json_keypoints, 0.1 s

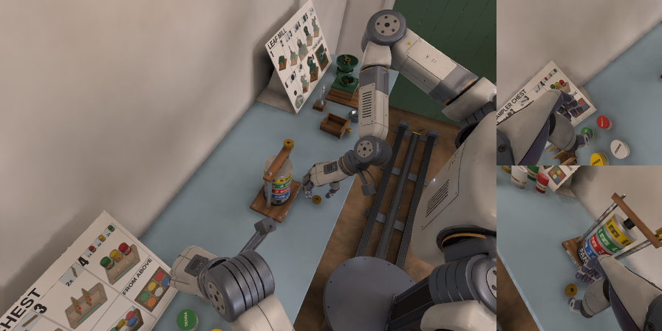R 378 0 895, 0 0 -100, 91 42 0, 40, tips 15 19 125, 21 74 125, 4 75 125, -13 75 122, -28 77 109. L 489 404 1067, 0 0 -100, -100 5 0, 41, tips 15 -19 124, 21 -74 125, 4 -75 125, -13 -75 122, -28 -77 110. Base. Camera 311 505 1657, 33 -52 -79, -87 -50 -3
{"right": {"points": [378.0, -0.2, 1015.1, 350.9, -12.8, 895.1, 405.3, 12.4, 895.1], "thumb": [14.8, 19.5, 124.5], "index": [20.9, 74.0, 125.2], "middle": [3.8, 74.8, 124.9], "ring": [-12.9, 74.6, 121.6], "little": [-27.7, 76.9, 109.4]}, "left": {"points": [489.7, 403.4, 1187.2, 459.2, 405.0, 1067.2, 519.7, 402.1, 1067.1], "thumb": [14.9, -18.9, 124.2], "index": [21.1, -74.4, 125.2], "middle": [3.8, -74.6, 125.4], "ring": [-13.0, -75.2, 121.7], "little": [-27.9, -76.6, 109.6]}, "base": [0.0, 0.0, 0.000]}

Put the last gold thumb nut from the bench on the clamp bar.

{"right": {"points": [378.0, -0.2, 996.1, 350.8, -12.8, 876.1, 405.4, 12.4, 876.1], "thumb": [14.9, 19.3, 124.5], "index": [20.9, 74.1, 125.1], "middle": [3.8, 74.8, 124.8], "little": [-27.8, 77.1, 109.4]}, "left": {"points": [490.0, 403.5, 1186.9, 459.5, 405.1, 1067.0, 519.9, 402.3, 1066.8], "thumb": [14.9, -18.6, 124.1], "index": [21.2, -74.3, 125.2], "middle": [3.9, -75.0, 125.3], "ring": [-12.9, -75.3, 121.6], "little": [-28.2, -76.8, 109.5]}, "base": [0.0, -0.1, 0.000]}
